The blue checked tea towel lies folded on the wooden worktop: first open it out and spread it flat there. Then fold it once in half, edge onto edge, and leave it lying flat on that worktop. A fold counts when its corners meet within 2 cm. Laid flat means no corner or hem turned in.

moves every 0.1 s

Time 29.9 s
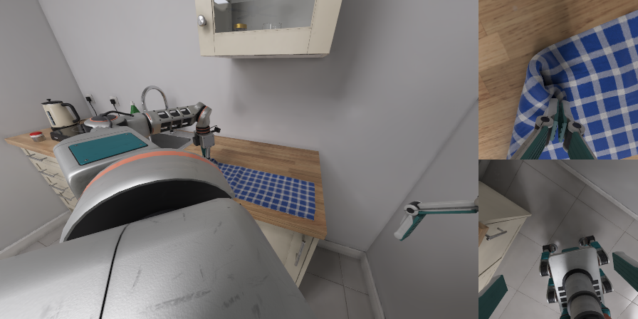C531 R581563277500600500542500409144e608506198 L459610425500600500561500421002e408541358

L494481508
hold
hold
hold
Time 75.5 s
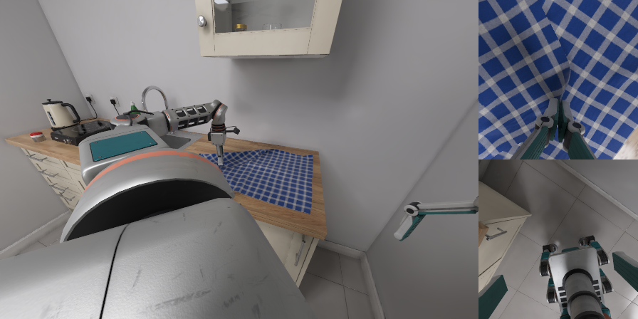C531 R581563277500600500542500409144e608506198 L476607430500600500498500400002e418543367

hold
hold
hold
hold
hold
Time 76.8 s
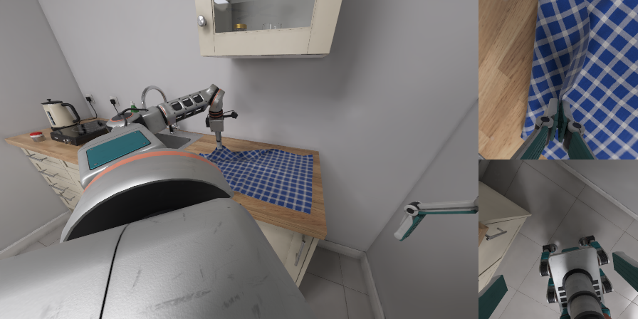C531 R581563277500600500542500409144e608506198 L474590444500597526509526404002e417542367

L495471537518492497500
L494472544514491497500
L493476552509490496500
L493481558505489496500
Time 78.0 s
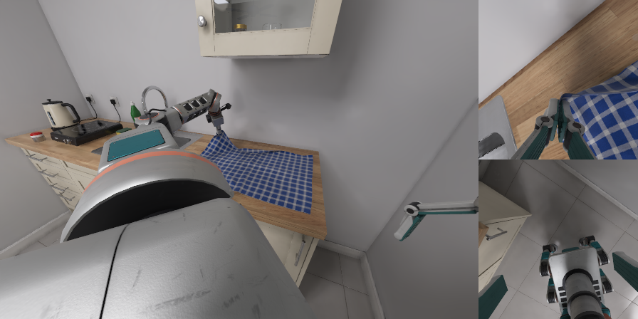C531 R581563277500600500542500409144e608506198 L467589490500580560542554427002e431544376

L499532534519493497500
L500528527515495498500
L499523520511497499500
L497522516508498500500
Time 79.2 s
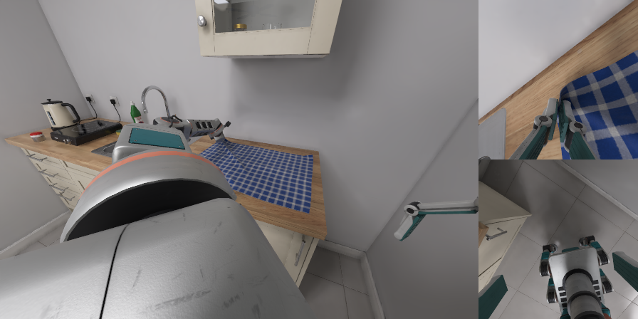C531 R581563277500600500542500409144e608506198 L464610508495561579545572448005e440549379

L496495507501500500500
L495496508501500500500
L494499512
L492501516500500500491
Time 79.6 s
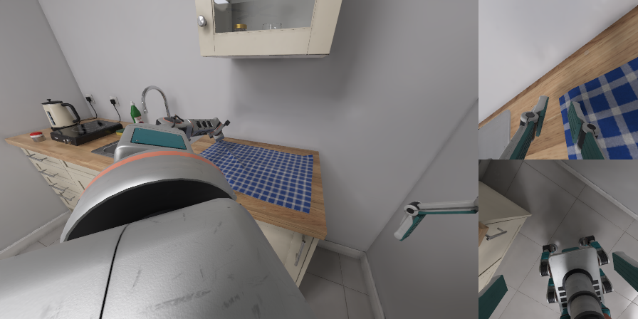C531 R581563277500600500542500409144e608506198 L463609511494560580545573449032e441549380

L490502519
L489504520500500500480
L489505521
L490505519
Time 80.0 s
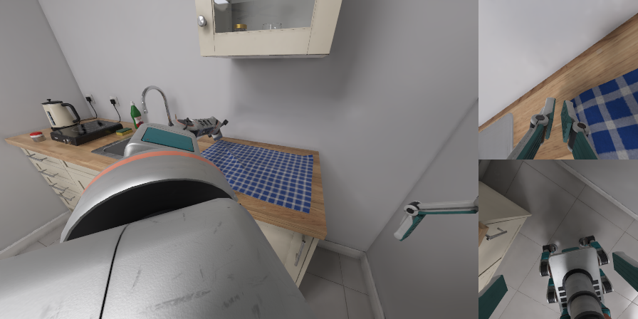C531 R581563277500600500542500409144e608506198 L459610517495560579545572448012e450552383

L493502514
L497497508
L500487501
L502477497500500500512
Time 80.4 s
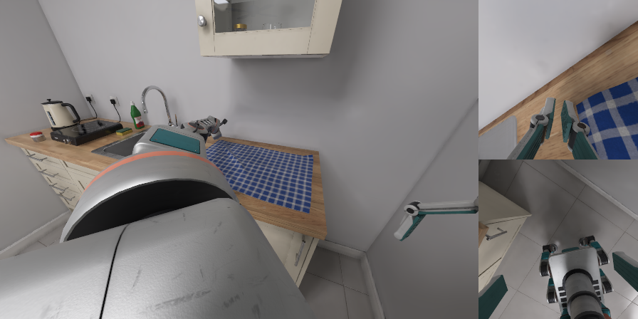C531 R581563277500600500542500409144e608506198 L458609519495560580545573448012e458555384

L503472493499500500500
L505472489497500499530
L508469485494500498500
L510466482492501498510
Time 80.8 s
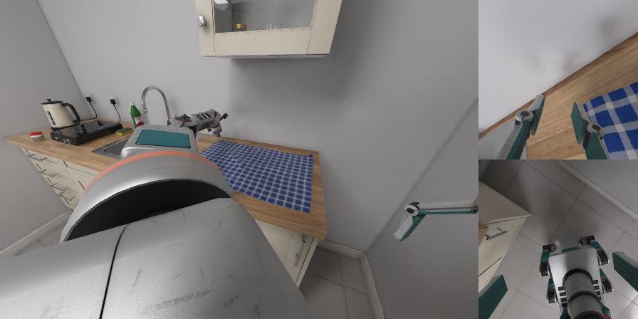C531 R581563277500600500542500409144e608506198 L460600516495563577546570446046e450549383

L509466482491501498500
L508472484493501498500
L505482490495501499500
L503491495
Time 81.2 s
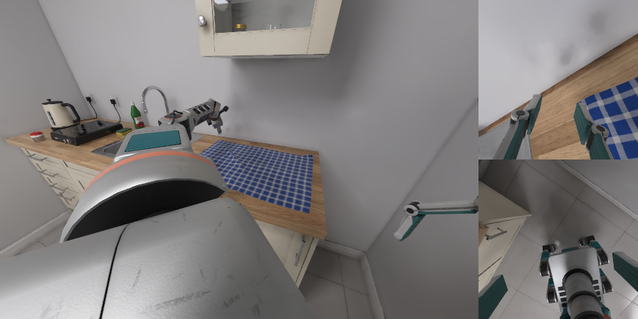C531 R581563277500600500542500409144e608506198 L463592512497569573547565440050e446547382

hold
hold
hold
hold
L500496490497500500500
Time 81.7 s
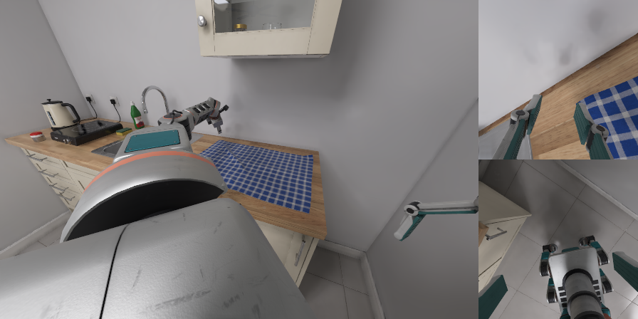C531 R581563277500600500542500409144e608506198 L463591511497569572546565439050e446546382

L500492479494501500500
L498487465491502500500
L498485456488503500500
L497488455483503501500
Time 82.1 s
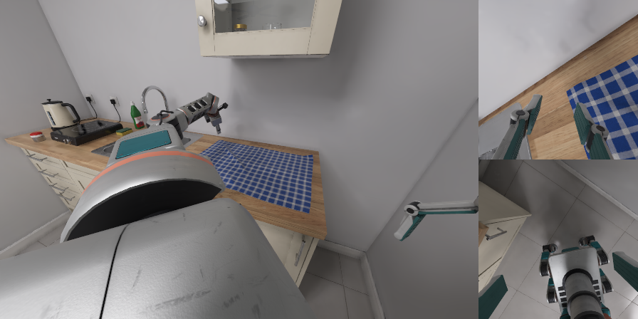C531 R581563277500600500542500409144e608506198 L463588501499576565545559433050e438546379

L498493458478502501500
L499499461474502502500
L501502461473502502500
L501504457477503502500
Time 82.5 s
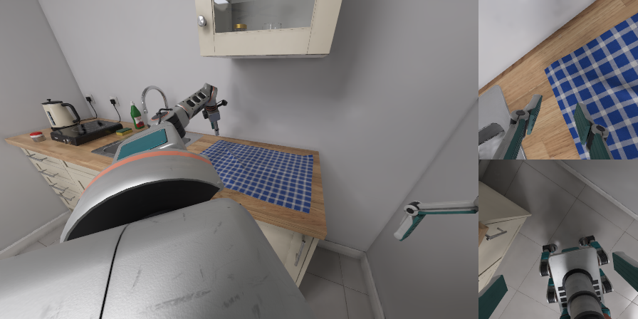C531 R581563277500600500542500409144e608506198 L462587489498590545543541419050e440545380

L501504452483503502500
Re500500500 L499503442488503502500e463510484
L498503433492504502500e449515476
L498504426494504502500e443518469
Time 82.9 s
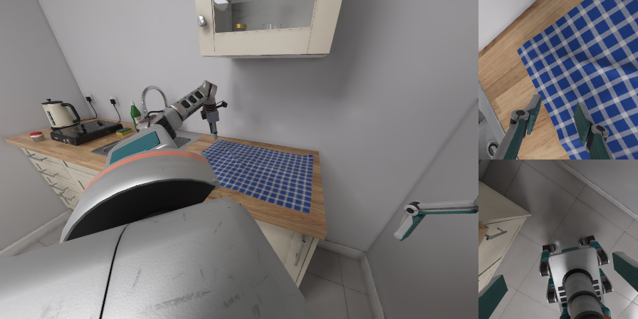C531 R581563277500600500542500409144e608506198 L462587472498594534539532414050e432546376

L498507422495505502500
L498510422493505502500
L498515424490505502500
L498520429484505500500
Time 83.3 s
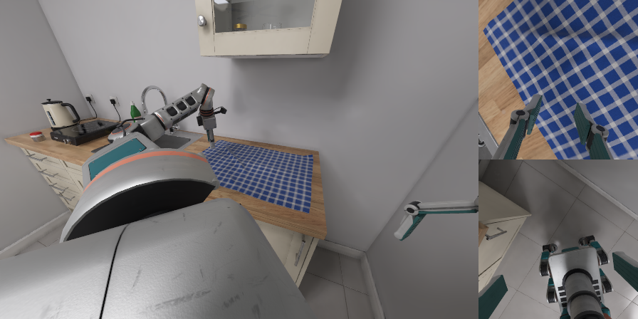C531 R581562277500600500542500409144e608506198 L461590449497596528534527410050e416550366

L498526434479505499500
L498533439478505499500
L498537443480505499500
L498535452484504499500
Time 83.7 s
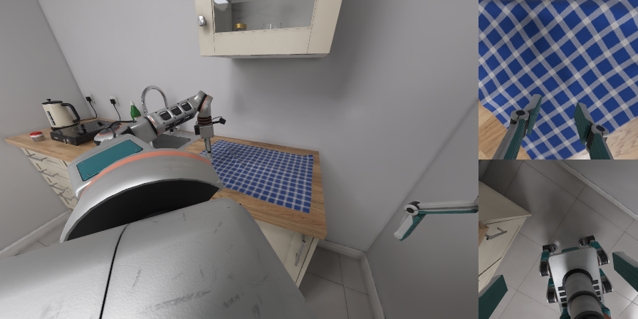C531 R581562277500600500542500409144e608506198 L461600430499600508529508405050e410550360

L499530463488503499500
L499525477
L500522488
L500519495e498509498
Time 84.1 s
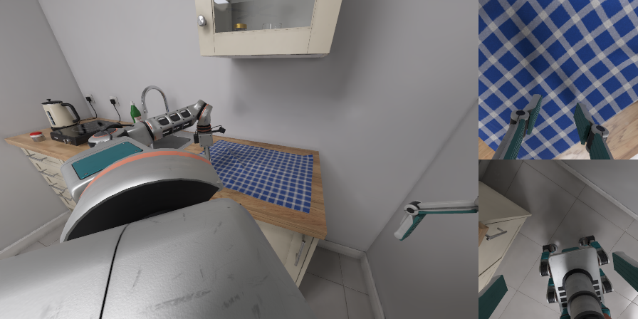C531 R581562277500600500542500409144e608506198 L461608422500600500527500404050e407551358

L500517498
L500515500
L499514499
L495510494
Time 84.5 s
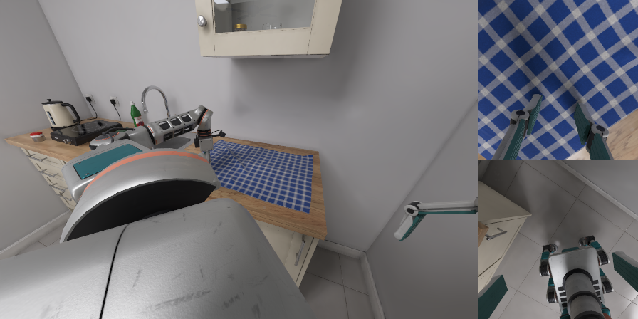C531 R581563277500600500542500409144e608506198 L461613422500600500527500404050e407554357

L489506487
L484502481
L481501477e482504479
L481501477e483504478
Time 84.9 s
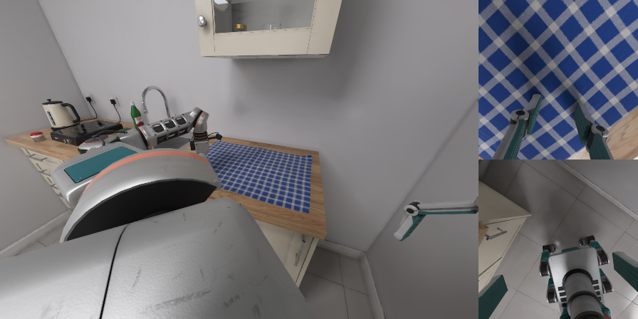C531 R581563277500600500542500409144e608506198 L456613417500600500527500404050e403554353

L482500479e484504479
L487492485
L492482491
L497467497
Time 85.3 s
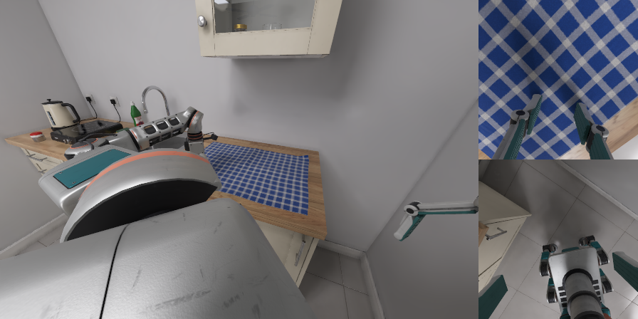C531 R581563277500600500542500409144e609506198 L453611412500600500527500404050e399555347

L499458499e500481502
L500457499e501482503
L500464499e503485505
L501476500
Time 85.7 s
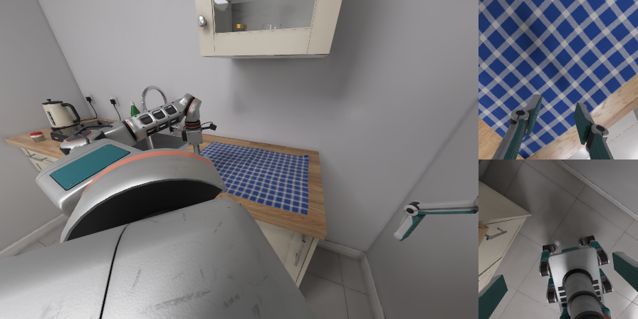C531 R581563277500600500542500409144e608506198 L452599412500600500527500404050e399549348

hold
hold
hold
hold
L509498503501504500460
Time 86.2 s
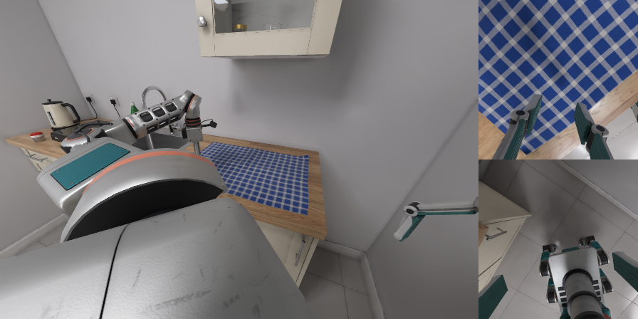C531 R581563277500600500542500409144e608506198 L453596412500600500527500404050e400548349

L520497506503508501460
L535494511506514501460
L547493514509518501500e519500523
L553492515512521501500e520502523
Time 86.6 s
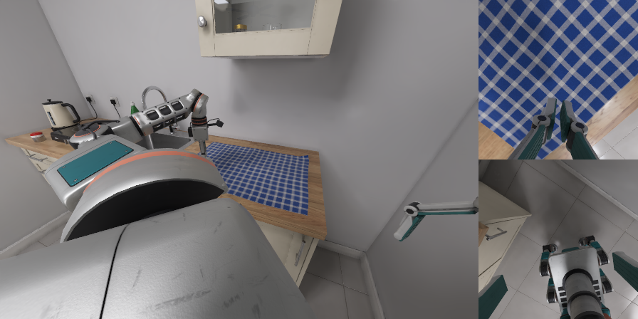C531 R581563277500600500542500409144e609506198 L459595414500600503519503402008e403547353

L556491516514522501500e523502524
L558492517512522501500e526500526
L561493518510523502500e532498530
L564494519508524502500e535497531
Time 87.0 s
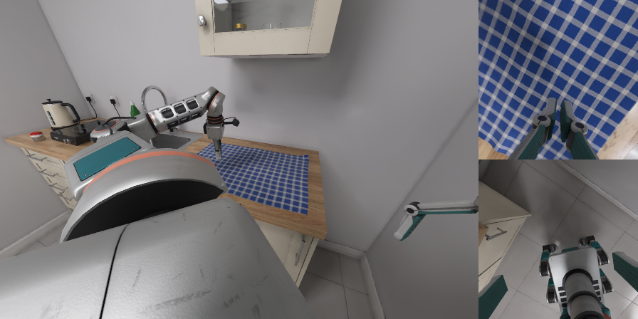C531 R581563277500600500542500409144e608506198 L478592420500598517493517402008e411547361

L565496520507525502500e540497532
L565497520507526501500
L567498520507526501500
L567498521507526501500
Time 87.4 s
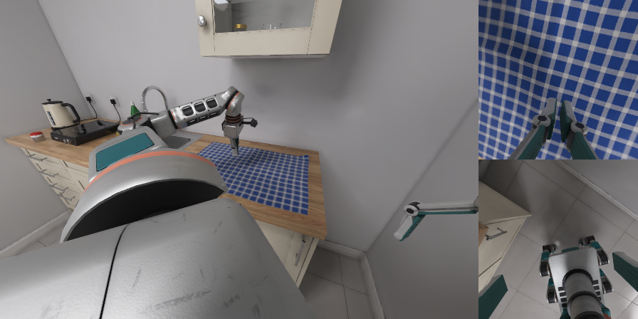C531 R581563277500600500542500409144e608506198 L498591426504597524466524409008e423546371

L566499521507525501500
L567499521506525502500
L568500521505526502500
L569500522504526503500
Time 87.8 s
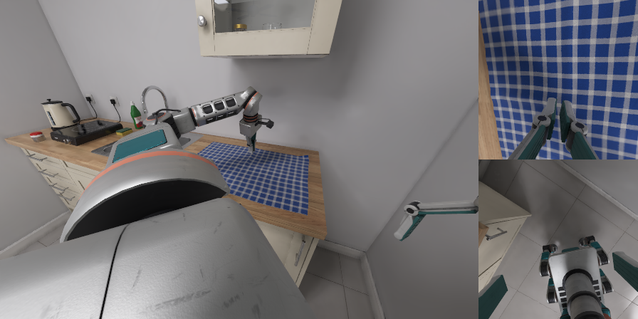C531 R581563277500600500542500409144e608506198 L519591433509596528443528423008e439545379

L569500522503526504500
L569500522502526504500e564497516
L569501522502526505500
L568502523501526505500
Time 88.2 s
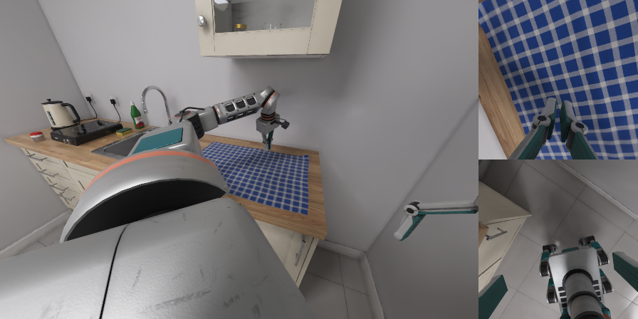C531 R581563277500600500542500409144e608506198 L540591440512596526422526442008e459545385

L567503523501526505500
L565506522502525507500
L563509520504524509500
L558511518508521511500
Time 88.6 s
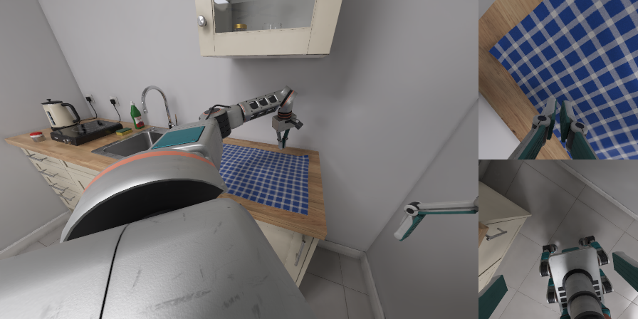C531 R581563277500600500542500409144e608506198 L560593447512596524408520466008e484543385

L553512515511519511500
L548513514515517511500
L545515513517516511500
L545517513518516510500
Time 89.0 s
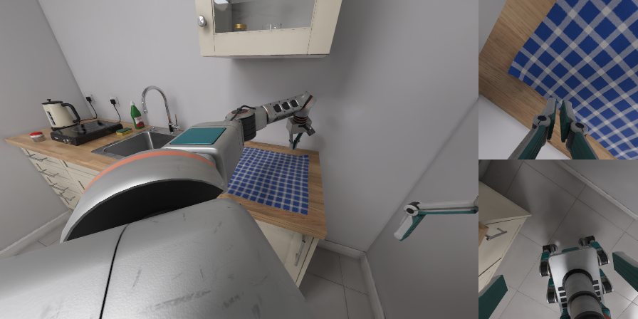C531 R581563277500600500542500409144e608506198 L576597452506594534401511487008e504543380

L546518513517516510500
L542518512514515508500
L535516511512513506500
L522518508511508504500
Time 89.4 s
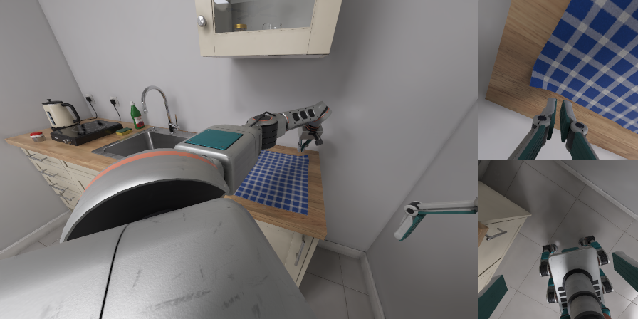C531 R581563277500600500542500409144e608506198 L589602455503588547400502504008e521546373

L512521504511504502500
L504524502509502500500
L501523500507501499500
L500521500
